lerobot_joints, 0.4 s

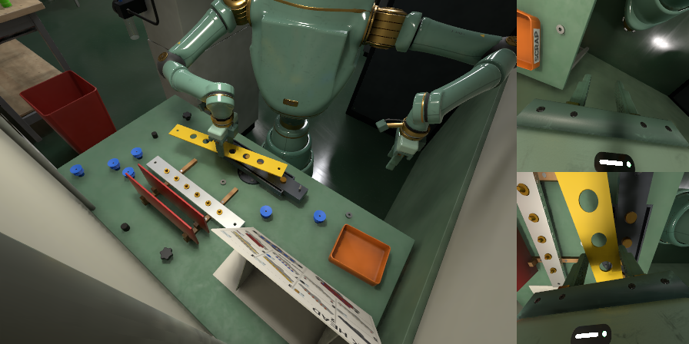R joints 63 36 -67 108 111 -126 26, 429 -157 985, 0 -1 -100, -99 11 0, 55. L joints 115 82 -121 126 -123 96 -80, 342 374 1030, 0 0 -100, -100 8 0, 42. Torso joints 399. Base. Camera 955 120 1657, -56 -17 -81, -31 95 2
{"right_j1.pos": 63.0, "right_j2.pos": 35.8, "right_j3.pos": -66.6, "right_j4.pos": 108.2, "right_j5.pos": 111.5, "right_j6.pos": -126.5, "right_j7.pos": 26.0, "right_grip.pos": 50, "left_j1.pos": 115.1, "left_j2.pos": 82.5, "left_j3.pos": -120.7, "left_j4.pos": 126.3, "left_j5.pos": -123.0, "left_j6.pos": 96.0, "left_j7.pos": -80.2, "left_grip.pos": 39, "t1.pos": 399.4, "forward.pos": 0.0, "left.pos": 0.0, "turn_left.pos": 0.0}

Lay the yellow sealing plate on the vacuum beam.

{"right_j1.pos": 66.9, "right_j2.pos": 24.2, "right_j3.pos": -71.2, "right_j4.pos": 99.8, "right_j5.pos": 109.3, "right_j6.pos": -124.4, "right_j7.pos": 41.5, "right_grip.pos": 41, "left_j1.pos": 115.1, "left_j2.pos": 82.5, "left_j3.pos": -120.6, "left_j4.pos": 126.3, "left_j5.pos": -122.9, "left_j6.pos": 95.9, "left_j7.pos": -80.2, "left_grip.pos": 39, "t1.pos": 399.5, "forward.pos": 0.0, "left.pos": 0.0, "turn_left.pos": 0.0}
